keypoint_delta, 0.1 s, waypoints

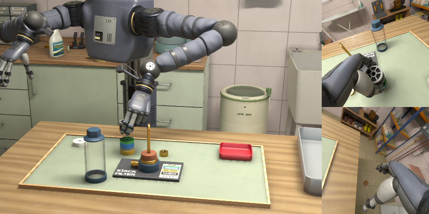R -509 452 1604, 0 100 0, -58 0 -81, 96, tips 15 -12 123, 21 106 124, 4 106 125, -13 107 122, -28 104 102. L -118 591 1489, -34 94 1, 1 0 100, 42, tips 15 -17 124, 23 -73 125, 7 -75 125, -10 -43 56, -22 -42 51. Base. Camera 693, 0 33 95, 100 0 0

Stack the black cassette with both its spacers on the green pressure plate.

R500501500 L500506501499501487499501514t501484497i499508499m500509498r500500500l501501501 B501500500
